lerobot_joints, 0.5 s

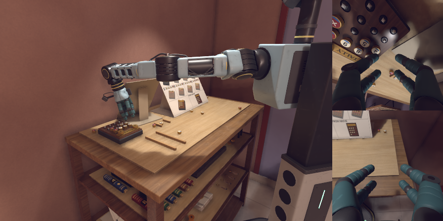R joints 104 84 -117 134 -124 30 -58, 483 -189 149, 65 46 -61, 58 -82 0, 49, tips 19 -32 131, 19 32 131, -19 32 131, -19 -32 131. L joints 60 86 -66 48 -76 97 -47, 326 655 88, -5 -30 -95, 99 -16 0, 30, tips 19 22 131, 19 -25 133, -19 -22 131, -19 22 131. Torso joints 745. Base. Camera -588 682 418, 92 -21 -33, -23 -97 0
{"right_j1.pos": 104.1, "right_j2.pos": 83.9, "right_j3.pos": -117.5, "right_j4.pos": 134.2, "right_j5.pos": -123.6, "right_j6.pos": 30.1, "right_j7.pos": -58.5, "right_grip.pos": 43, "right_thumb_x.pos": 18.6, "right_thumb_y.pos": -32.4, "right_thumb_z.pos": 130.7, "right_index_x.pos": 18.6, "right_index_y.pos": 32.3, "right_index_z.pos": 131.3, "right_middle_x.pos": -18.6, "right_middle_y.pos": 31.8, "right_middle_z.pos": 131.1, "right_ring_x.pos": -18.6, "right_ring_y.pos": -31.5, "right_ring_z.pos": 130.7, "left_j1.pos": 60.2, "left_j2.pos": 86.1, "left_j3.pos": -66.4, "left_j4.pos": 48.2, "left_j5.pos": -75.5, "left_j6.pos": 96.9, "left_j7.pos": -47.3, "left_grip.pos": 27, "left_thumb_x.pos": 18.6, "left_thumb_y.pos": 21.6, "left_thumb_z.pos": 130.9, "left_index_x.pos": 18.6, "left_index_y.pos": -24.6, "left_index_z.pos": 132.9, "left_middle_x.pos": -18.6, "left_middle_y.pos": -21.6, "left_middle_z.pos": 131.2, "left_ring_x.pos": -18.6, "left_ring_y.pos": 22.0, "left_ring_z.pos": 131.1, "t1.pos": 744.9, "forward.pos": 0.0, "left.pos": 0.0, "turn_left.pos": 0.0}

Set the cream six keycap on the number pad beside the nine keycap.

{"right_j1.pos": 104.1, "right_j2.pos": 84.0, "right_j3.pos": -117.5, "right_j4.pos": 134.3, "right_j5.pos": -123.7, "right_j6.pos": 30.1, "right_j7.pos": -58.5, "right_grip.pos": 43, "right_thumb_x.pos": 18.6, "right_thumb_y.pos": -32.5, "right_thumb_z.pos": 130.6, "right_index_x.pos": 18.6, "right_index_y.pos": 32.4, "right_index_z.pos": 131.2, "right_middle_x.pos": -18.6, "right_middle_y.pos": 31.9, "right_middle_z.pos": 131.0, "right_ring_x.pos": -18.6, "right_ring_y.pos": -32.3, "right_ring_z.pos": 130.7, "left_j1.pos": 60.4, "left_j2.pos": 86.2, "left_j3.pos": -66.2, "left_j4.pos": 48.0, "left_j5.pos": -75.4, "left_j6.pos": 97.5, "left_j7.pos": -47.5, "left_grip.pos": 24, "left_thumb_x.pos": 18.6, "left_thumb_y.pos": 22.3, "left_thumb_z.pos": 130.9, "left_index_x.pos": 18.6, "left_index_y.pos": -21.9, "left_index_z.pos": 131.1, "left_middle_x.pos": -18.6, "left_middle_y.pos": -21.4, "left_middle_z.pos": 131.0, "left_ring_x.pos": -18.6, "left_ring_y.pos": 21.6, "left_ring_z.pos": 131.1, "t1.pos": 745.4, "forward.pos": -0.3, "left.pos": -0.1, "turn_left.pos": 0.0}
